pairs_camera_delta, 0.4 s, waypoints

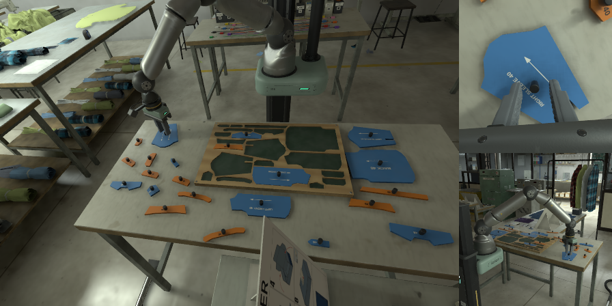R -273 -94 970, 12 70 71, -81 -35 48, 33. Base. Camera 616, -12 -70 -71

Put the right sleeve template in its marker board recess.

position x=+1 y=+6 z=+6 rotation rx=+0.0 ry=-0.1 rz=+0.1 | base forward=+0 left=+0 turn_left=+0.0
